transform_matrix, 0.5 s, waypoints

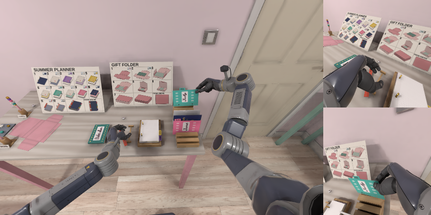R 691 -254 207, 6 76 -65, 99 -13 -6, 0, tips 14 42 123, 17 53 125, 4 51 123, -10 40 60, -21 39 54. L 533 147 83, 60 -48 -65, -70 -70 -13, 29, tips 15 -25 124, 24 -69 125, 6 -69 125, -10 -40 66, -21 -39 59. Base. Camera 116 -7 665, 71 -6 -71, -8 -100 0
right matrix: 0.132 0.990 0.058 0.691 0.641 -0.130 0.756 -0.254 0.756 -0.063 -0.652 0.207; gripper: 0.000; thumb: 0.014 0.042 0.123; index: 0.017 0.053 0.125; middle: 0.004 0.051 0.123; ring: -0.010 0.040 0.060; little: -0.021 0.039 0.054
left matrix: 0.387 -0.704 0.595 0.533 -0.535 -0.697 -0.477 0.147 0.751 -0.134 -0.647 0.083; gripper: 0.029; thumb: 0.015 -0.025 0.124; index: 0.024 -0.069 0.125; middle: 0.006 -0.069 0.125; ring: -0.010 -0.040 0.066; little: -0.021 -0.039 0.059
base: 0.000 0.000 0.000

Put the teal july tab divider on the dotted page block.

right matrix: 0.241 0.967 0.088 0.685 0.569 -0.214 0.794 -0.234 0.786 -0.141 -0.601 0.289; thumb: 0.019 0.071 0.108; index: 0.020 0.035 0.117; middle: 0.005 0.041 0.117; ring: -0.010 0.042 0.056; little: -0.021 0.041 0.051
left matrix: 0.387 -0.705 0.594 0.533 -0.536 -0.696 -0.478 0.147 0.750 -0.133 -0.647 0.083
